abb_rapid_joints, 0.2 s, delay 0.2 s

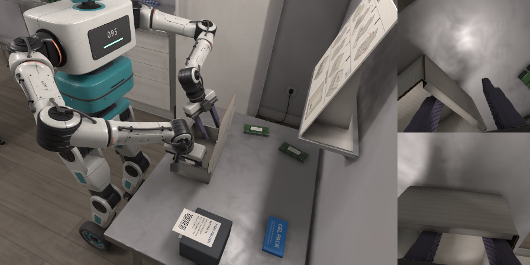R joints 82 34 -103 86 102 -54 -47, 494 -79 21, -1 40 -91, -100 -3 0, 56. L joints 80 25 -99 104 55 -85 58, 500 102 52, 38 13 -92, 38 88 28, 61. Torso joints 392. Base. Camera 770 -696 741, -29 71 -64, 91 42 5
T_ROB_R: MoveAbsJ [81.6,34.3,-103.3,86.2,102.0,-53.9,-46.7], vmax, fine, tool0;
T_ROB_R: g_MoveTo 55.8;
T_ROB_L: MoveAbsJ [80.3,25.1,-98.5,103.8,55.1,-84.7,57.8], vmax, fine, tool0;
T_ROB_L: g_MoveTo 60.9;
Set_torso [392.4];
Set_base [0.0,0.0,0.0];

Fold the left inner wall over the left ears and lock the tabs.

T_ROB_R: MoveAbsJ [81.6,34.4,-103.6,86.3,101.4,-53.6,-46.5], vmax, fine, tool0;
T_ROB_L: MoveAbsJ [88.6,16.4,-107.6,106.3,50.7,-89.4,34.3], vmax, fine, tool0;
T_ROB_L: g_MoveTo 60.2;
Set_torso [391.3];
Set_base [0.1,0.0,0.0];
